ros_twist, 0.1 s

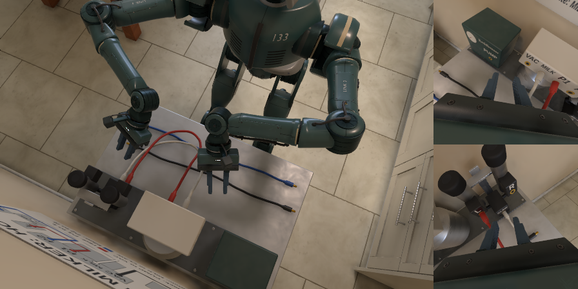R 560 -251 172, 59 -22 -77, -40 -92 -4, 32. L 553 67 210, 65 29 -70, 42 -91 1, 32. Base. Camera 706 130 1072, -30 -13 -94, -42 91 0

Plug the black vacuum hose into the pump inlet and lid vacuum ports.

right_twist: {linear: {x: -0.046, y: -0.071, z: -0.001}, angular: {x: 0.04, y: 0.11, z: -0.70}}
right_gripper: {position: 0.032}
left_twist: {linear: {x: -0.063, y: 0.189, z: -0.046}, angular: {x: 0.01, y: 0.04, z: 0.73}}
left_gripper: {position: 0.032}
cmd_vel: {linear: {x: 0.000, y: 0.000}, angular: {z: 0.00}}
